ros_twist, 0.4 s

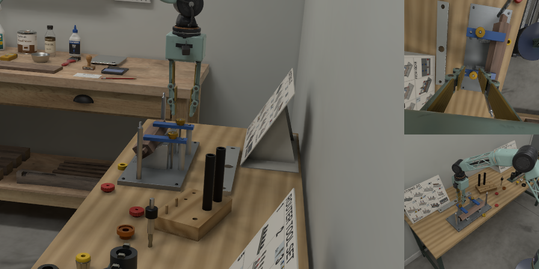R 881 -51 1031, 1 0 -100, -92 39 -1, 44. Camera 386 -1909 1558, 28 91 -30, 96 -27 6

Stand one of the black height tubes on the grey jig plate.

twist: {linear: {x: -0.003, y: -0.245, z: 0.050}, angular: {x: 0.00, y: 0.01, z: 0.04}}
gripper: {position: 0.044}
